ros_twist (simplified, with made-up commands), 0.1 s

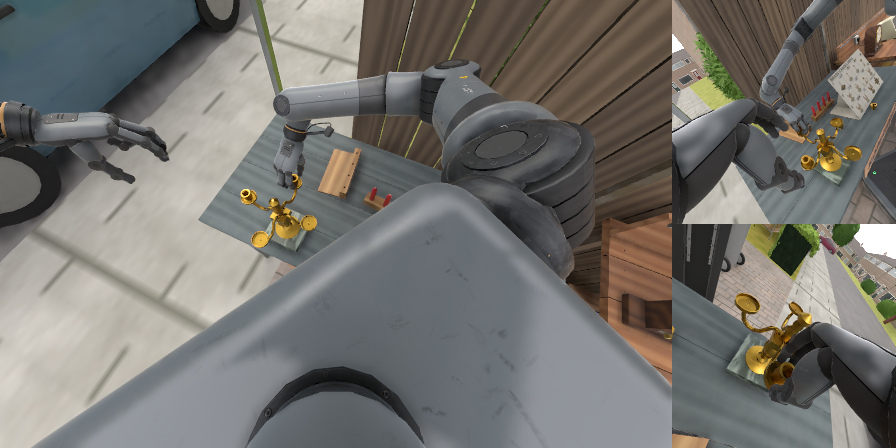R 500 -156 206, 0 2 -100, -41 91 2, 34, tips 17 21 124, 26 72 125, 6 72 125, -13 40 66. L 553 128 447, -25 -19 -95, 0 98 -20, 67, tips 17 -5 124, 27 -88 125, 6 -88 125, -13 -41 67. Base. Head -35 69. Camera 96 -33 832, 30 -21 -93, -58 -82 0

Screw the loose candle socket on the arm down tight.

right_twist: {linear: {x: 0.004, y: 0.001, z: 0.001}, angular: {x: 0.07, y: 0.01, z: 2.05}}
right_gripper: {position: 0.034}
right_thumb: {thumb_x: 0.000, thumb_y: 0.000, thumb_z: 0.000}
right_index: {index_x: 0.000, index_y: 0.000, index_z: 0.000}
right_middle: {middle_x: 0.000, middle_y: 0.000, middle_z: 0.000}
right_ring: {ring_x: 0.000, ring_y: 0.000, ring_z: 0.000}
left_twist: {linear: {x: 0.000, y: 0.000, z: 0.000}, angular: {x: 0.00, y: 0.00, z: 0.00}}
left_gripper: {position: 0.067}
left_thumb: {thumb_x: 0.000, thumb_y: 0.000, thumb_z: 0.000}
left_index: {index_x: 0.000, index_y: 0.000, index_z: 0.000}
left_middle: {middle_x: 0.000, middle_y: 0.000, middle_z: 0.000}
left_ring: {ring_x: 0.000, ring_y: 0.000, ring_z: 0.000}
cmd_vel: {linear: {x: 0.000, y: 0.000}, angular: {z: 0.00}}
head: {pan: 0.00, tilt: 0.00}
